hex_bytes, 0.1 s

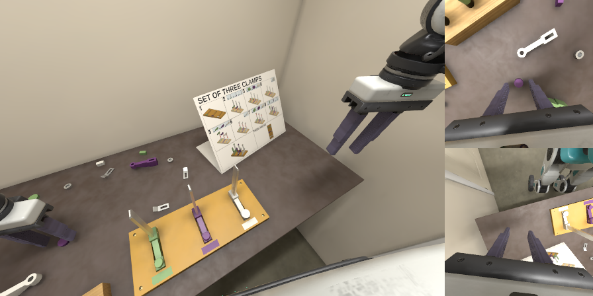R 301 272 264, 0 100 0, -100 0 -8, 50. L -457 478 116, 0 100 -1, -98 0 -22, 55. Base. Camera 1340, 0 72 70, 100 0 0

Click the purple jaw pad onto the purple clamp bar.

8008008008008008009C9800800846800800800923800800800
